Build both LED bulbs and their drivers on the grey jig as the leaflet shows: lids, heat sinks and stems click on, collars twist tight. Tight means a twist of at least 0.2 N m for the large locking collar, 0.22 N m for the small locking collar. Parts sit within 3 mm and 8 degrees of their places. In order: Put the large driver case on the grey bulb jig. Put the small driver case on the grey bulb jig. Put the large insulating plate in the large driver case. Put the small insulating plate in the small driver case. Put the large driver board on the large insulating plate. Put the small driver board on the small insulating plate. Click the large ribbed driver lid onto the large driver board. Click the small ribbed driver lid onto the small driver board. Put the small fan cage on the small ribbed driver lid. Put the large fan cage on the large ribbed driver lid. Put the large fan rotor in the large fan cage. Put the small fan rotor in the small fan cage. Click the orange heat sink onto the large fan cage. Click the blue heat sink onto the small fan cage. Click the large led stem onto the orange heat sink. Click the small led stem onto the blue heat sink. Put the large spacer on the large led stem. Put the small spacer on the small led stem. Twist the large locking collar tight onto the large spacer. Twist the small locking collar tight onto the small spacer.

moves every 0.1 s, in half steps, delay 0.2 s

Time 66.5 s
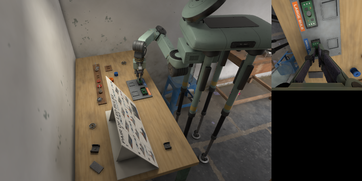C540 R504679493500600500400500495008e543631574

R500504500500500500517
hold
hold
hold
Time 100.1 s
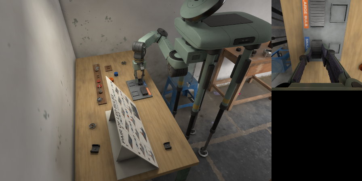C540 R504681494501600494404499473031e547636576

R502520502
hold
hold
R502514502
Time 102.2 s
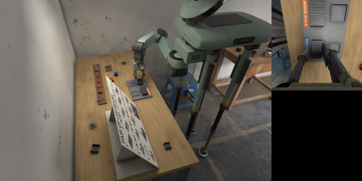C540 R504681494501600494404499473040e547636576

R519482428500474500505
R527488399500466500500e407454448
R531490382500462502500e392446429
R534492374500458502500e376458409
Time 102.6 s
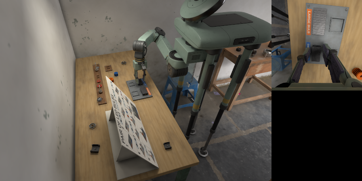C540 R506677486502600494407499463041e539632572

R534494374500456502500e365482392
R533496372498458502500e373484376
R533496370498458502500e376498358
R535496372500456502500e387510346
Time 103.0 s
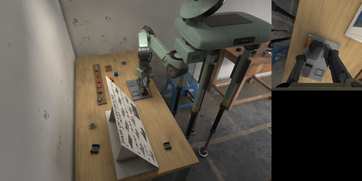C540 R513675461502600495421499438045e514623554

R535496372500456502500e403522337
R533496370500458502500e432508337
R533498372500458502500
R533498372500456502500e473502343
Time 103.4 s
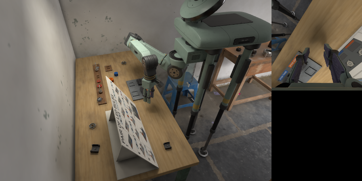C540 R520674435502600496444498417045e491623522

R533498372500456502500e478526340
R532500374500458502500e494524350
R533502372500458502500e512516355
R532502374500458502500e528506367
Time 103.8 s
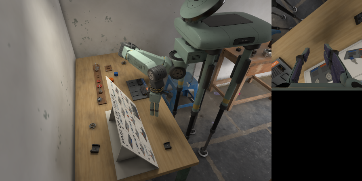C540 R527673409502600498472499404045e484625489

R532502374500458502500e537506373
R528504385499462504500e542506388
R523504397499466504500
R515508426500476502500
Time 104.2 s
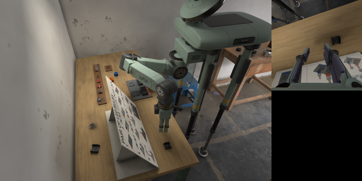C540 R534673382501600500502500400045e489627460

R510512453498486500500
R503514478498494500500
R500512492
R498508500
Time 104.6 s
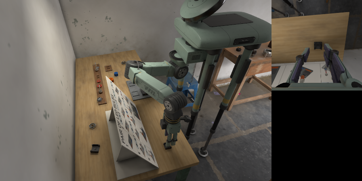C540 R538675367500600501519501402045e496629444

R498506502
hold
hold
R500500500
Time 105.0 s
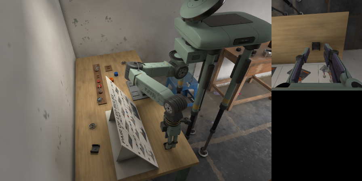C540 R538677365500600500521500402045e496630444

hold
R500502500
R500514502
R497528504
R497534504
R498532502
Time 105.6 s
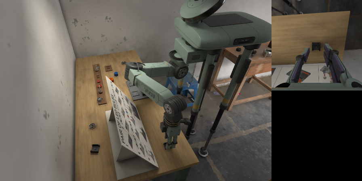C540 R538679365500600500521500402045e496630444

R500522500
R500516500
hold
R500504500
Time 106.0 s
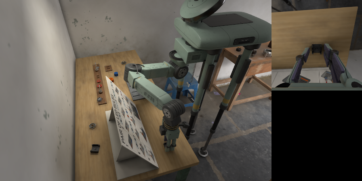C540 R538684366500600500521500402045e494633444

hold
R500502500500500500481
hold
hold
hold
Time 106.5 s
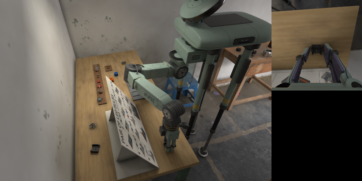C540 R538685366500600500521500402045e494634444

hold
hold
hold
R500500500500500500494
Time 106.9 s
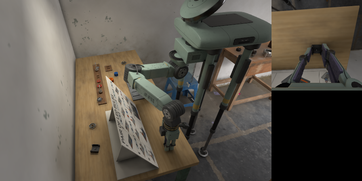C540 R538685366500600500521500402032e494634444

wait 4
R498484508500502500500
R494472519500508500500
R482468549500520500500
R467472581500530500500
R458476606500536500500
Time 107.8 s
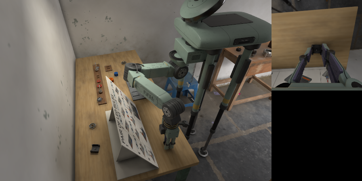C540 R537684367500600500520500402031e494632446

R453480617502540500500
R452484625502544498500
R449486628502546498500
R451488627502544498500
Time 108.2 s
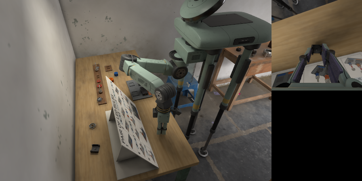C540 R529678387500600499495499400031e487628466

R452490625502544500500
R452490625502544500500
R449490628502544498500
R451492627502544498500
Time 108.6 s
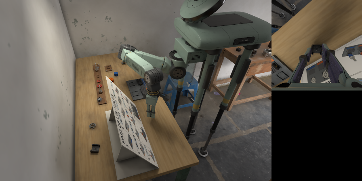C540 R519675413500600499464499407031e484626495

R451492627502544498500
R451492627502546500500
R449494626502544500500
R449496626502544500500e594500628
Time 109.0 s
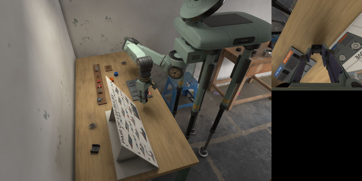C540 R509673439500600499437499423031e490629526

R452496625502544498500e603496615
R451496627502544498500e611492603
R453498619502542500500e611490584
R458500606502538500500e595492563
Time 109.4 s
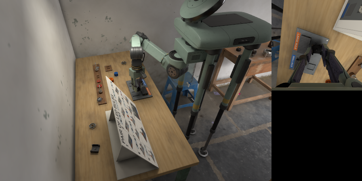C540 R499672465500600500415500447031e508631553

R468502583502528500500e567504542
R479510553502516500500e536514526
R489516524e516512513
R495514505e503506505
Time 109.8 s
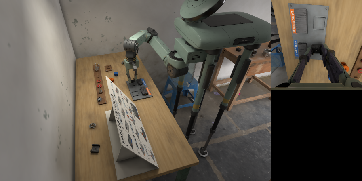C540 R491672486501600500405500470031e527631566

R498508502500500500500e502504502
R500504500e500504502
hold
hold
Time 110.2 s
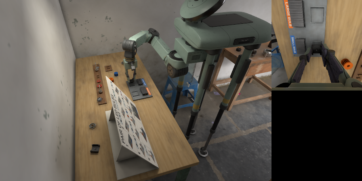C540 R489674489500600500404500473031e529633568

hold
hold
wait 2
R500516500
R498530500
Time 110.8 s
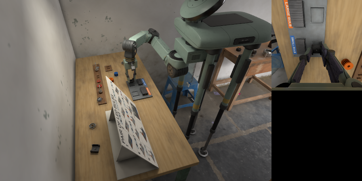C540 R490675489500600500404500473031e529633568

R500534500
R500528500
R500520500
R500512500
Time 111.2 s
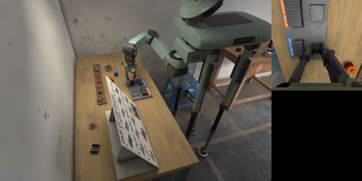C540 R489680489500600500404500473031e529635569

R500506500
R500506500500500500510
R500502500500502500509
hold
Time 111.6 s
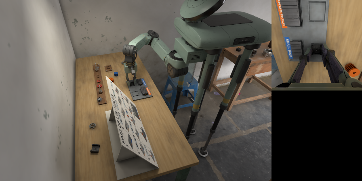C540 R489683489500600500404500473031e529637569

R500500500500500500500
hold
hold
R503484496500498500500
R504470489500496500500
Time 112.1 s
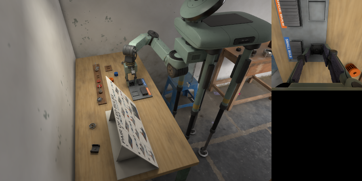C540 R489683489500600500404500473041e529637569

R516464464500488500500
R528470436500480500512
R539476410500472500500
R546484397500468500500
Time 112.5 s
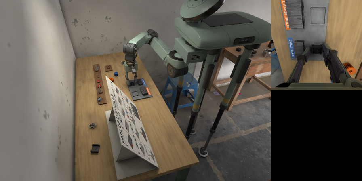C540 R491678486500600500405500470041e527634567

R545492399500470500500
R538498416500476500500
R526504442498484500500
R518508465498490500500
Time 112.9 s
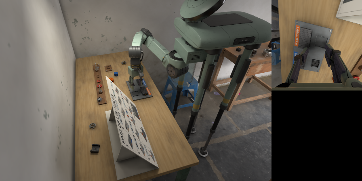C540 R499674467500600501413500451053e513627555

R508506483
hold
R500500500
hold
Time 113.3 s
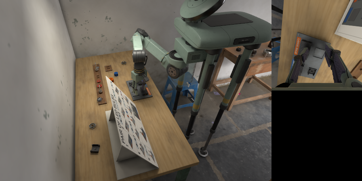C540 R503675458500600501418500443053e506624547

B502500500
B509499499
B521496497
B536494496
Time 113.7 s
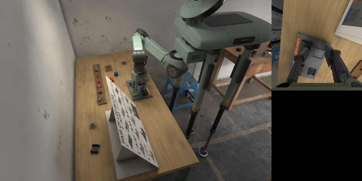C540 R503675458500600500417500444053e506625548

B549492494
B557491493
B561489492
B558490493
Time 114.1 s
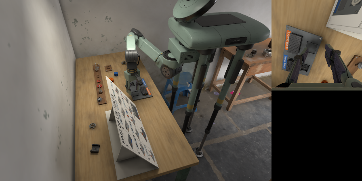C540 R490675459499600500417500444053e494625548

B552491494
B540493495
B526496497
hold
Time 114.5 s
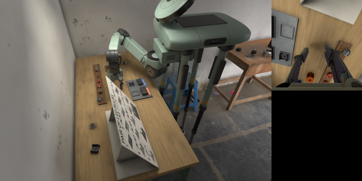C540 R467675461500600500416500446053e470625550

R504498499500500500500
hold
hold
hold
